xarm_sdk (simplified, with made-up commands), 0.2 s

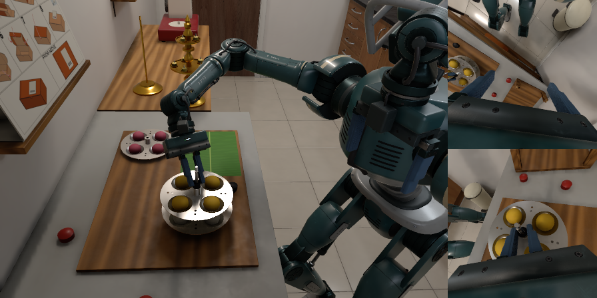R 494 -176 147, 0 67 -74, 100 0 0, 19. L 308 170 391, 0 0 -100, 0 100 0, 110. Base. Camera 740 453 729, -37 -72 -58, -90 44 3
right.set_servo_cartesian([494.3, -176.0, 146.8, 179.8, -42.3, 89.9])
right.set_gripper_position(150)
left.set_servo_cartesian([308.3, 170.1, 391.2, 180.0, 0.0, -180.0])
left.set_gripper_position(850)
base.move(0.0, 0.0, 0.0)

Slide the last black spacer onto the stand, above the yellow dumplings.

right.set_gripper_position(274)
left.set_servo_cartesian([308.5, 170.1, 391.0, 180.0, -0.1, -180.0])
base.move(-0.1, 0.0, 0.0)
